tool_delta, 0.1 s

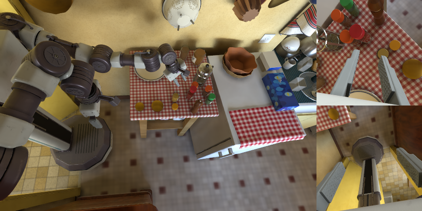R -176 618 236, 0 100 0, 7 0 -100, 104. L 187 812 491, 46 88 -10, -74 32 -59, 37. Camera 1856, 7 92 39, 100 -7 0

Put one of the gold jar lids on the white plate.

R500500500500500500500 L498512505499495504500
